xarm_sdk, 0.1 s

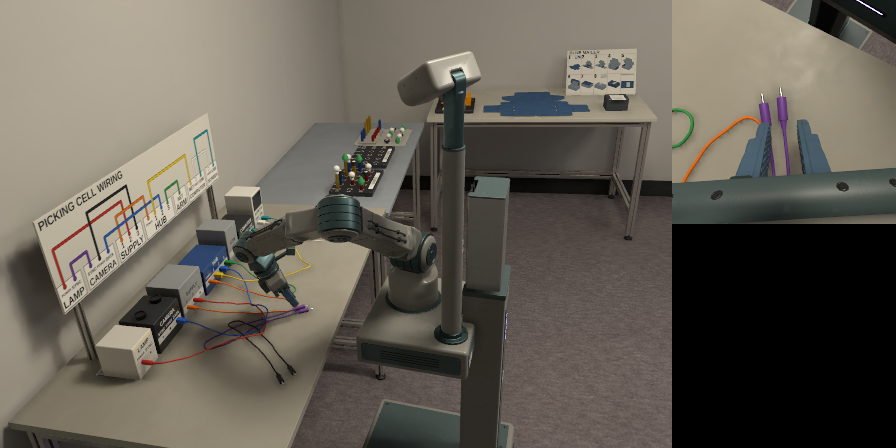R 386 139 56, -35 -29 -89, -63 78 0, 25. Base. Camera -282 1405 980, 34 -83 -44, -94 -34 -8
arm.set_servo_cartesian([386.0, 138.9, 55.5, -179.7, -26.7, -141.1])
arm.set_gripper_position(191)
base.move(0.0, 0.0, 0.0)

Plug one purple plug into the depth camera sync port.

arm.set_servo_cartesian([379.6, 133.5, 51.4, -179.7, -26.7, -141.1])
arm.set_gripper_position(160)
base.move(-0.1, 0.0, 0.0)
